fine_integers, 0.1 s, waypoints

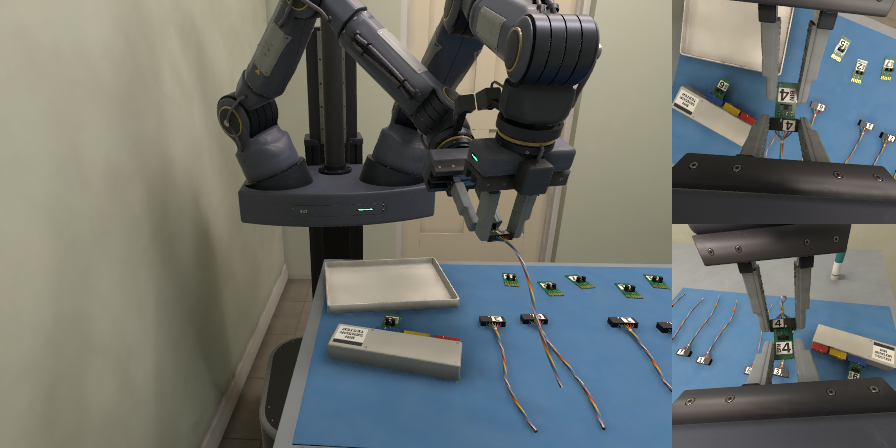R 544 192 158, 81 11 -57, 13 -99 0, 23. L 588 198 162, -26 -3 -96, -13 99 0, 34. Camera 1121 -28 374, -94 2 -35, 3 100 -3
54384,19238,15827,-27273,-1798,-14217,2288,58784,19802,16223,1910,-28696,231,3438

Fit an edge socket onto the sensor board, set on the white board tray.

53710,19025,15855,-27170,-1776,-14344,0,58377,19683,16155,1843,-28488,280,12
